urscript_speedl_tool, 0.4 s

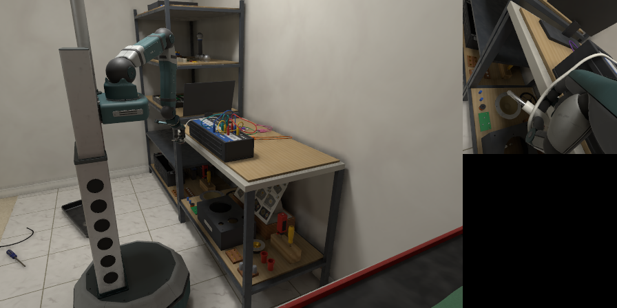R -293 551 1674, 2 100 4, 38 -4 92, 1, tips 17 35 106, 18 59 107, 6 45 63. Base. Camera 1339, 0 35 94, 100 0 0

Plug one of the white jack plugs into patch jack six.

speedl(in_tool([-0.003, -0.001, 0.101, 0.00, 0.01, -0.01]), a=5)
rq_move(255)
set_thumb([0.000, 0.000, 0.000])
set_index([0.000, 0.000, 0.000])
set_middle([0.000, 0.000, 0.000])
set_base([0.000, 0.000, 0.000])
